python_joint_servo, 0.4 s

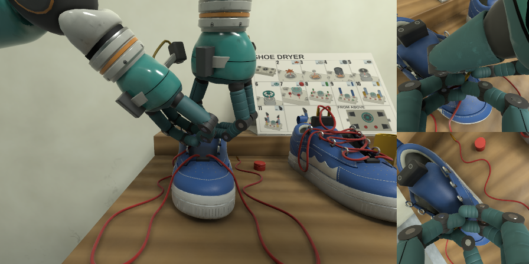R joints 148 48 -109 120 -91 63 50, 469 -32 107, 37 -1 -93, -57 -79 -22, 0, tips 0 -6 130, 12 3 131, -12 5 131. L joints 87 60 -53 133 -122 61 -45, 461 -7 98, 39 -61 -69, -78 -61 10, 0, tips 0 7 129, 12 -6 131, -12 -3 130. Torso joints 379. Base. Head 0 10. Camera 188 0 159, 98 0 -17, 0 -100 0
right.servo_j([2.589, 0.831, -1.905, 2.098, -1.586, 1.098, 0.866])
right.gripper.move(0.000)
right.move_thumb(0.000, -0.006, 0.130)
right.move_index(0.012, 0.003, 0.131)
right.move_middle(-0.012, 0.005, 0.131)
left.servo_j([1.510, 1.045, -0.933, 2.322, -2.128, 1.072, -0.788])
left.gripper.move(0.000)
left.move_thumb(0.000, 0.007, 0.129)
left.move_index(0.012, -0.006, 0.131)
left.move_middle(-0.012, -0.003, 0.130)
torso.move(0.379)
base.move(0.000, 0.000, 0.000)
head.move(0.000, 0.175)

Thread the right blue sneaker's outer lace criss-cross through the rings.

right.gripper.move(0.003)
right.move_thumb(0.000, -0.012, 0.130)
right.move_index(0.012, 0.009, 0.131)
right.move_middle(-0.012, 0.011, 0.131)
left.servo_j([1.510, 1.045, -0.933, 2.323, -2.128, 1.072, -0.788])
left.move_thumb(0.000, 0.005, 0.128)
left.move_index(0.012, -0.002, 0.129)
left.move_middle(-0.012, -0.001, 0.129)
head.move(0.002, 0.175)
